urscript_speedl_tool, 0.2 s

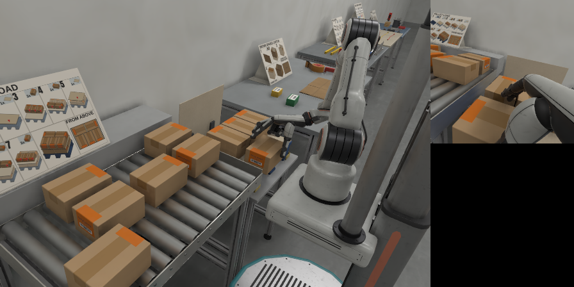R 306 716 1235, -43 86 -27, -81 -25 52, 136, tips 22 -12 176, 34 146 178, 9 145 178, -14 58 88, -31 57 79. Base. Camera 816, 5 51 86, 100 -9 0

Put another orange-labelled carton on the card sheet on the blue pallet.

speedl(in_tool([0.020, 0.031, -0.037, -0.48, -0.02, -0.26]), a=5)
rq_move(4)
set_thumb([-0.005, -0.002, 0.000])
set_index([0.002, -0.013, 0.004])
set_middle([0.000, 0.000, 0.000])
set_ring([0.000, 0.002, 0.009])
set_little([0.000, 0.000, 0.000])
set_base([0.000, 0.000, 0.00])
